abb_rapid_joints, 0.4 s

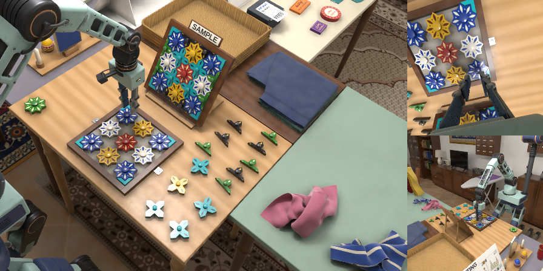R joints 6 40 9 98 -9 42 7, 546 8 82, 0 0 -100, -1 100 0, 28. Torso joints 347. Base. Camera -46 -687 1142, 50 33 -80, 65 -76 9
MoveAbsJ [6.0,39.9,9.2,98.3,-8.6,42.3,6.8], vmax, fine, tool0;
g_MoveTo 27.9;
Set_torso [347.3];
Set_base [0.0,0.0,0.0];

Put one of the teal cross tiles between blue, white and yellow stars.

g_MoveTo 27.3;
Set_base [4.4,-67.6,0.1];
